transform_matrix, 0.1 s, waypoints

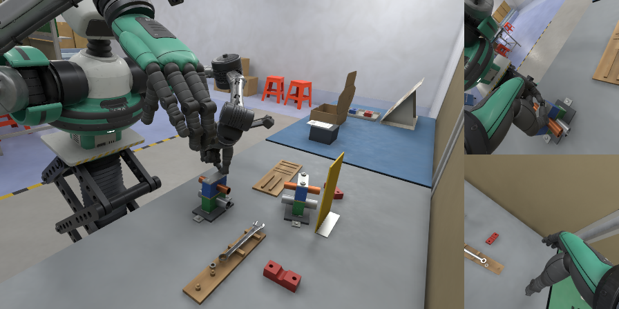R 631 -227 361, 0 0 -100, 100 0 0, 96, tips 15 -12 123, 21 106 124, 4 106 125, -13 107 122, -28 104 102. L 482 75 113, 0 -1 -100, 88 -47 0, 2, tips 18 -34 106, 18 -57 108, 7 -45 63, -10 -43 56, -22 -41 51. Base. Camera 889 -473 483, -51 76 -42, 81 58 6
right matrix: 0.000 1.000 0.003 0.631 1.000 0.000 -0.004 -0.227 -0.004 0.003 -1.000 0.361; gripper: 0.096; thumb: 0.015 -0.012 0.123; index: 0.021 0.106 0.124; middle: 0.004 0.106 0.125; ring: -0.013 0.107 0.122; little: -0.028 0.104 0.102
left matrix: 0.469 0.883 -0.002 0.482 0.883 -0.469 -0.010 0.075 -0.010 0.003 -1.000 0.113; gripper: 0.002; thumb: 0.018 -0.034 0.106; index: 0.018 -0.057 0.108; middle: 0.007 -0.045 0.063; ring: -0.010 -0.043 0.056; little: -0.022 -0.041 0.051
base: 0.000 0.000 0.000

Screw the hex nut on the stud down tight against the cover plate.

right matrix: 0.000 1.000 -0.001 0.631 1.000 0.000 0.000 -0.228 0.000 -0.001 -1.000 0.360
left matrix: 0.069 0.998 0.003 0.484 0.998 -0.069 0.000 0.074 0.000 0.003 -1.000 0.113; gripper: 0.008; thumb: 0.018 -0.031 0.106; index: 0.019 -0.061 0.108; ring: -0.010 -0.043 0.057; little: -0.022 -0.041 0.052
